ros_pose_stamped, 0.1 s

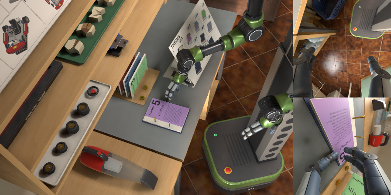R 477 -114 58, 59 45 -66, 48 46 75, 13, tips 0 -18 146, 12 12 145, -12 12 145. L 136 222 118, 28 1 -96, -96 -3 -28, 126, tips 0 75 145, 12 -74 147, -12 -74 147. Base. Camera 670 798 1485, -4 -55 -84, -98 19 -8
right_pose: {position: {x: 0.4769, y: -0.1142, z: 0.0583}, orientation: {x: 0.374, y: 0.832, z: 0.360, w: 0.195}}
right_gripper: {position: 0.0131}
right_thumb: {thumb_x: 0.0000, thumb_y: -0.0179, thumb_z: 0.1460}
right_index: {index_x: 0.0115, index_y: 0.0125, index_z: 0.1453}
right_middle: {middle_x: -0.0115, middle_y: 0.0121, middle_z: 0.1448}
left_pose: {position: {x: 0.1358, y: 0.2222, z: 0.1185}, orientation: {x: -0.711, y: 0.689, z: -0.097, w: 0.102}}
left_gripper: {position: 0.1261}
left_thumb: {thumb_x: 0.0000, thumb_y: 0.0752, thumb_z: 0.1454}
left_index: {index_x: 0.0115, index_y: -0.0741, index_z: 0.1465}
left_middle: {middle_x: -0.0115, middle_y: -0.0741, middle_z: 0.1465}
base: {forward: 0.0000, left: 0.0000, turn_left: 0.000}

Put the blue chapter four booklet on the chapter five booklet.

right_pose: {position: {x: 0.5095, y: -0.1166, z: 0.0879}, orientation: {x: 0.254, y: 0.883, z: 0.338, w: 0.202}}
right_gripper: {position: 0.0140}
right_thumb: {thumb_x: 0.0000, thumb_y: -0.0173, thumb_z: 0.1455}
right_index: {index_x: 0.0115, index_y: 0.0152, index_z: 0.1462}
right_middle: {middle_x: -0.0115, middle_y: 0.0143, middle_z: 0.1459}
left_pose: {position: {x: 0.1363, y: 0.2222, z: 0.1184}, orientation: {x: -0.711, y: 0.689, z: -0.097, w: 0.102}}
base: {forward: -0.0001, left: 0.0000, turn_left: 0.000}
